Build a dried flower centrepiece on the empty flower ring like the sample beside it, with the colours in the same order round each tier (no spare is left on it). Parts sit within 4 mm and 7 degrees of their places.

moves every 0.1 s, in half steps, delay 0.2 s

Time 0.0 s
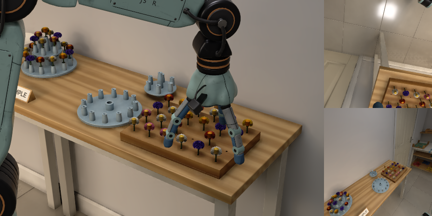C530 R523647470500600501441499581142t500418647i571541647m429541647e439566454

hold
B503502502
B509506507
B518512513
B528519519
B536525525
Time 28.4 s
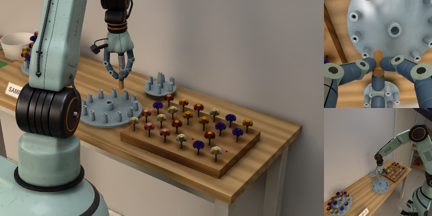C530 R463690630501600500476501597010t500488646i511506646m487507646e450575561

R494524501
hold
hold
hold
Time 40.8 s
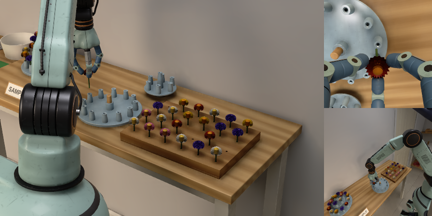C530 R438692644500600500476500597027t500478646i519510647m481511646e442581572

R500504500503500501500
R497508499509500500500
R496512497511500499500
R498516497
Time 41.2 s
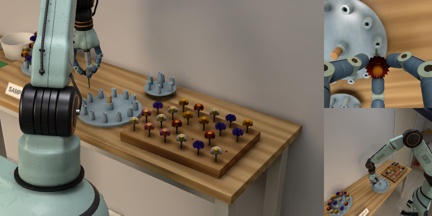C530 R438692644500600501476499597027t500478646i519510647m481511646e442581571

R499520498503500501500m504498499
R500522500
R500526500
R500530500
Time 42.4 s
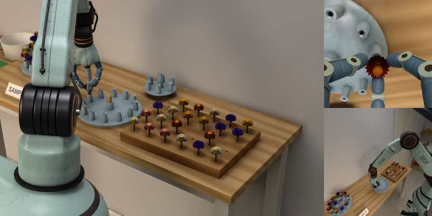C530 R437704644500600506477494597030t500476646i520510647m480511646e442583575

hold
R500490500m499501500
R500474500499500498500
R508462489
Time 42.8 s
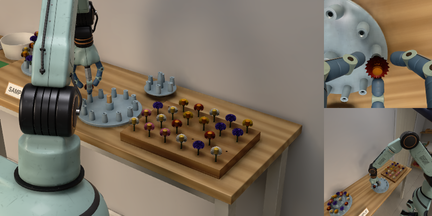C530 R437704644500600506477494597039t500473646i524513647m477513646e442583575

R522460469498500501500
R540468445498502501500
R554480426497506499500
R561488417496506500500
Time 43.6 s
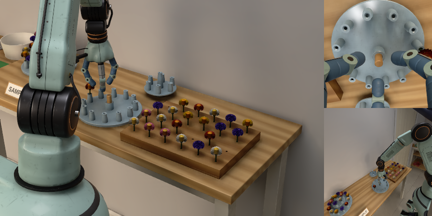C530 R452694624500600504481496598039t500472646i524514647m476514646e447573557

R564494414496506500500
R563496416496508500500
R559500418496508500500
R548508434
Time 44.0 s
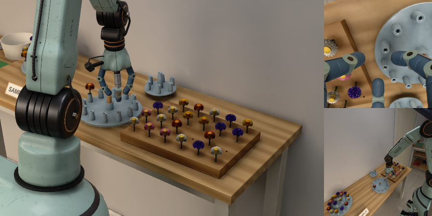C530 R467693605500600503486497599040t500472646i524514647m476514646e449568545

R532520459497502499500
R517522481497502499500
R506512494
hold
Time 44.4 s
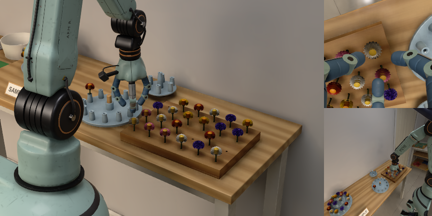C530 R477694591500600501490499599040t500472646i524514647m476514646e450567540

hold
R499510498
R499520498
R499528498
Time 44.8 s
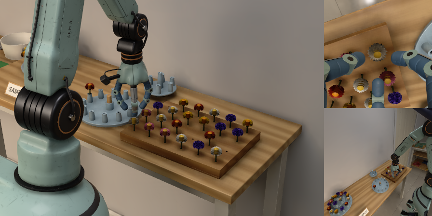C530 R478696591500600500490500599040t500472646i524514647m476514646e450567541

R500532500
R500532500
R500528500t500504500i495497500m504498500
R500518500
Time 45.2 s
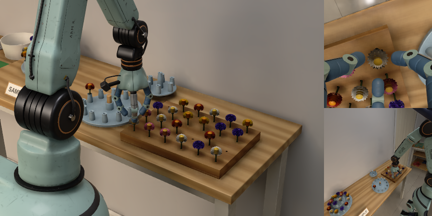C530 R478702590500600500490500600040t500472646i524514647m476514646e453569545

R500508500t500504500i495497500m504498500
R500502500t500504500i495497500m504497500
Rt500504500i495497500m504497500
Rt500499500i499499499m500499500
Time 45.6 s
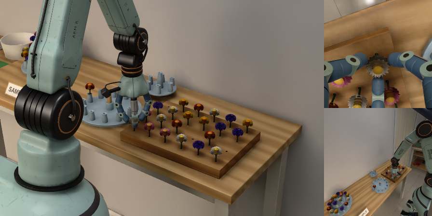C530 R478706590500600500490500600031t500476646i520511647m480512646e455570548

Rt500503498i495497497m505498497
R500498500t500504498i494497497m506497497
R500486500
R498468501
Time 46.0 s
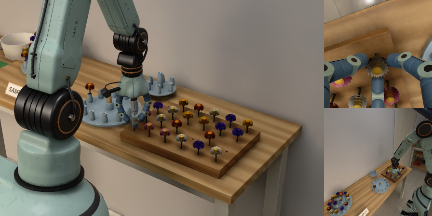C530 R478706590500600500490500600028t500477646i518510647m481511647e455570548

R492452507
R483444519
R462452542500504500500
R441466563498506501500
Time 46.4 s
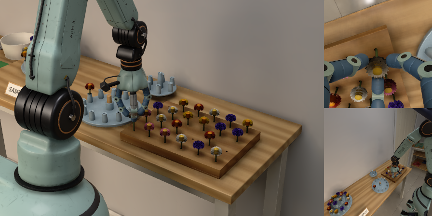C530 R477699591500600500490500600027t500478646i518510647m481511646e452568543

R429478574498506501500
R425486579500508500500
R425488579501508502500
R425490579501506502500
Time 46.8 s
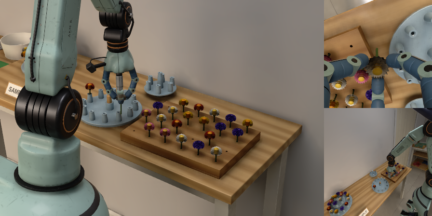C530 R466691602500600499493501600027t500478646i518510647m481511646e448568543

R425492579501506502500
R424492577503508501500
R429496574503508501500
R435502569501506502500
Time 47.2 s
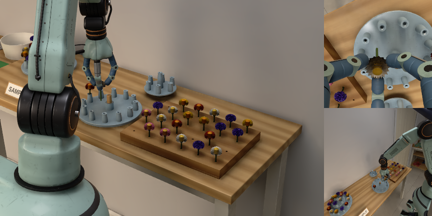C530 R449689619501600499499501600027t500478646i518510647m481511646e445571553

R455516546
R477526524501502502500
R492518509
hold
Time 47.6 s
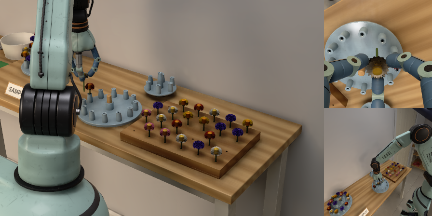C530 R435690633501600499503501600027t500478646i518510647m481511646e441575563

hold
hold
R499506498506500494500
R495510496510500490500i495496498
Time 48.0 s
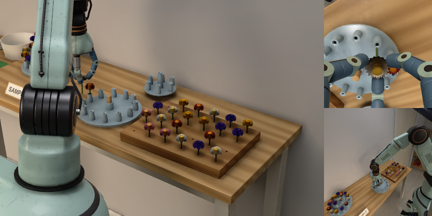C530 R434692634500600500504500600027t500478646i518510647m481511646e441576565

R495514496508500491500
R496518497504500495500
R500522500
R500522500
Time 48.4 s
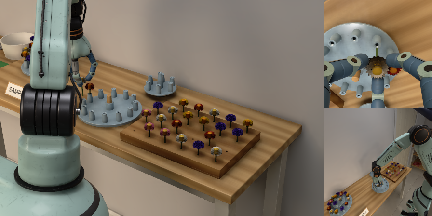C530 R433694633506600505504495600027t500477646i518510647m481511646e440576564

R500526500
R500528500
R500528500
R500524500t500503499i496498498m503498499
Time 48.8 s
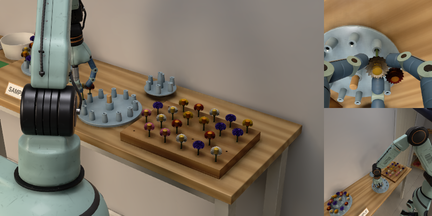C530 R433700633506600505504495600027t500477646i518510647m481511646e439577567

R500516500t500501500i499499500m501499500
R500508500t500499500i501501500m499501500
Rt500497500i503502500m497502500
Rt500495500i504502500m496502500
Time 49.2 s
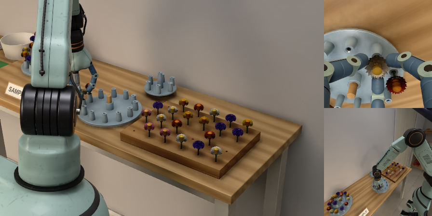C530 R433704633506600505504494600028t500477646i519510647m481511646e439579570

Rt500496500
Rt500498500i504502500m498501500
Ri502502500m499501500
R500488500m499501500
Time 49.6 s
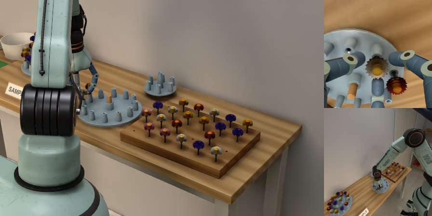C530 R433704633506600505504494600037t500472646i523512647m477513647e439579570

R502472499
R514462497
R536462494498500501500
R560470489497500504500
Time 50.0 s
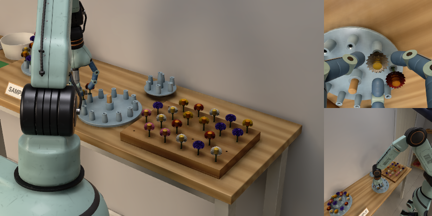C530 R434700633506600506504494600039t500472646i524514647m476514647e439578568

R583482485
R598490482498500501500
R599494481
R599494481498500501500
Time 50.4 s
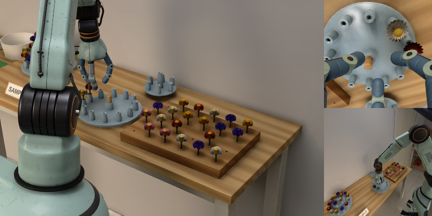C530 R448695631504600504504495600039t500472646i524514647m476514647e444575563

R599494481
R599496481497500499500
R599496481497500499500
R599496481498502501500
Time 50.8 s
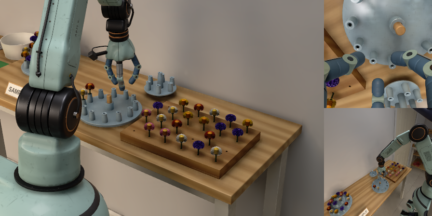C530 R470694627503600504504496600039t500472646i524514647m476514647e451575560

R599494481498502501500
R599496481
R598496482497500499500
R596498483498500501500
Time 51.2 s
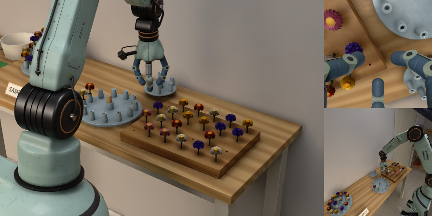C530 R492693623501600502504498600039t500472646i524514647m476514647e459577560

R590504484498500501500
R567514488497500499500
R539522492497500499500
R517518497
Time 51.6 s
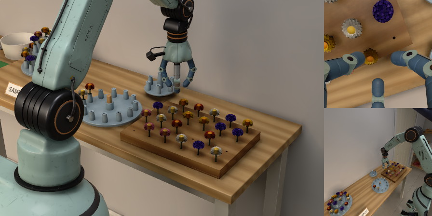C530 R512693620500600501504499600039t500472646i524514647m476514647e468581561

R504508500500500500500
hold
hold
R500510500
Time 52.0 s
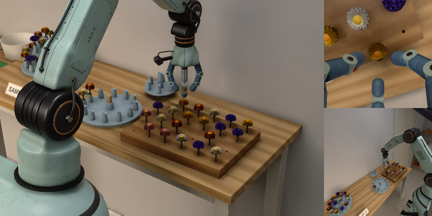C530 R515696619500600500504500600039t500472646i524514647m476514647e471584563

R500520500
R499528498
R497532499
R498532501
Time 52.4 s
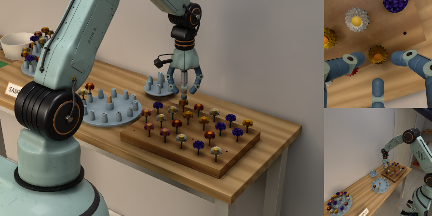C530 R515699619500600500504500600039t500472646i524514647m476514647e472584564

R500526500t500505500i495497500m504498500
R500518500
R500510500t500505500i495497500m504497500
R500504500t500505500i495497499m504497500
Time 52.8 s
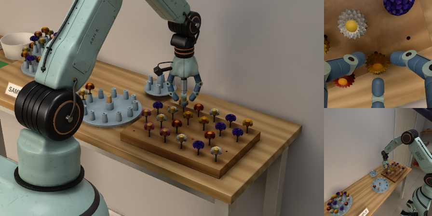C530 R515705619500600500504500600035t500475646i522513647m478513647e473587566

Rt500502500i495497499m504497500
Ri498499499m501500499
Rt500504498i494497497m505497497
R500498500t500505498m506497497
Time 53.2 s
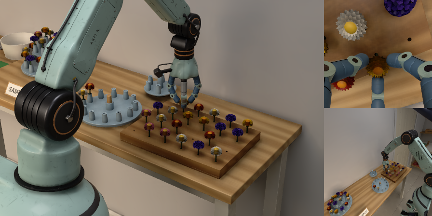C530 R515706619500600500504500600028t500478647i519511647m480511647e474587566

R500486500
R500468500
R496446500i495496498
R488430500
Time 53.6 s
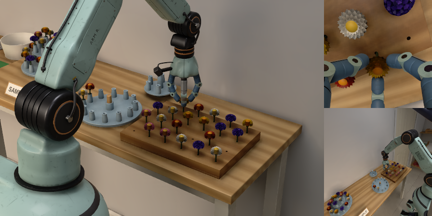C530 R515704619500600500504500600027t500478647i518511646m481511646e473587566

R463426503
R436430504
R413448505
R403468507
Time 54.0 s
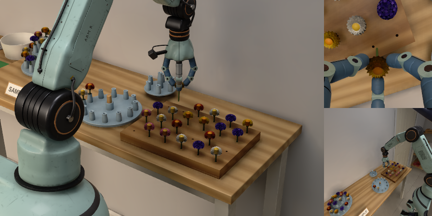C530 R510689620500600500504500600027t500478647i518510647m481511646e468580561

R397486508
R395496509
R395504509
R394508507
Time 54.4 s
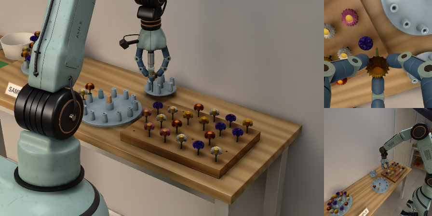C530 R488683620501600500504500600027t500478647i518510647m481511646e457574555

R394508507
R395508509
R397510508
R394510507
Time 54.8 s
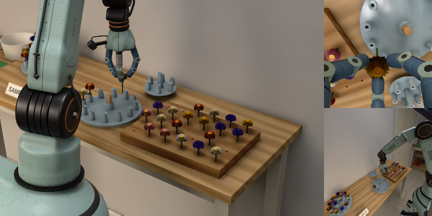C530 R465684622501600500504500600027t500478647i518510647m481511646e450571552

R399514509
R410520507
R438526505501500502500
R467530503
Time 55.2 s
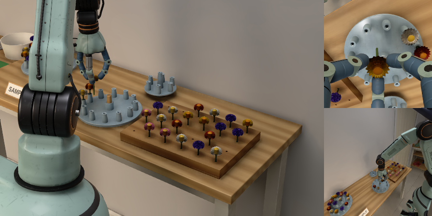C530 R443687623501600500504500600027t500478647i518510647m481511646e444571553

R489520501
hold
R502500499
hold
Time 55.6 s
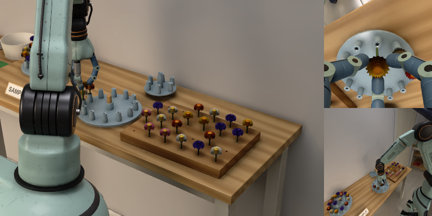C530 R436692623500600500504500600027t500478647i518510647m481511646e442572557

R500502500502500499500
R499506498506500494500
R495510496508498491500
R494514497507498492500
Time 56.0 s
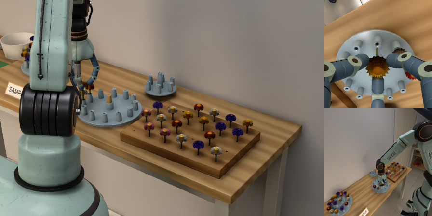C530 R436692623501600501504499600027t500478647i518510647m481511646e442572557

R497516499504500495500
R500520500
R500524500
R500528500
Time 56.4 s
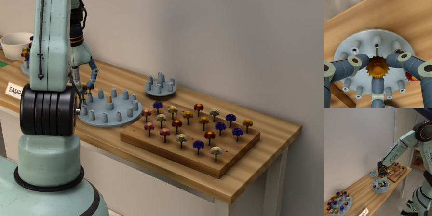C530 R435695623506600506504494600027t500478647i518510647m481511646e441572557

R500530500
R500528500
R500524500t500504499i496497499m503497499
R500516500t500501500i499499500m501499500
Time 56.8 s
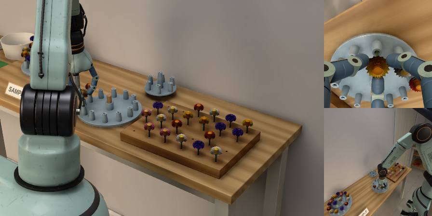C530 R435701623506600505504494600027t500478647i518510647m481511646e440574561

R500508500t500499500i501501500m499501500
Rt500497500i503502500m497502500
Rt500495500i504502500m496503500
Rt500495500i505503500m496503500
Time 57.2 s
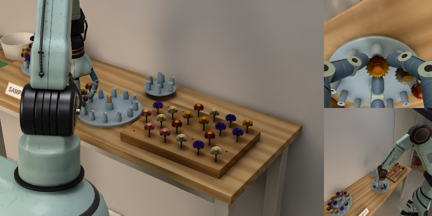C530 R435704623506600506504494600030t500477647i519511647m480511647e440575563

Rm498501500
hold
R500490500
R502474499
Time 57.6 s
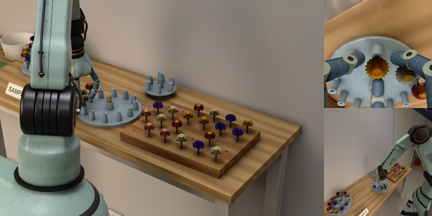C530 R435704623506600505504494600040t500472647i524514647m476514647e440575563

R514462497499500503500i499500500
R534460495499498503500
R560468492498496501500
R584480490497492502500
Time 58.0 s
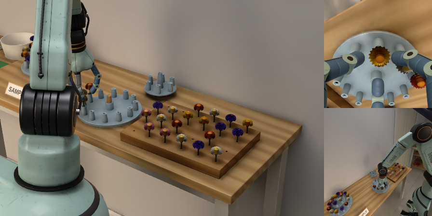C530 R438698622505600505504495600040t500472647i524514647m476514647e441573560

R596488487497490502500
R600492485497488502500
R599492483498488501500
R600492485497488499500
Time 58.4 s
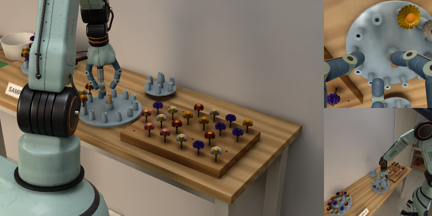C530 R456694620503600504497496600040t500472647i524514647m476514647e446572555

R598494486497488499500
R598496486497490499500
R596496487497490499500
R589500487496490500500
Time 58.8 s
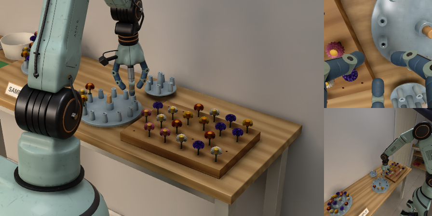C530 R477693617501600503488498599040t500472647i524514647m476514647e453572554

R566512490496492500500
R539522496498496501500
R517520497
hold
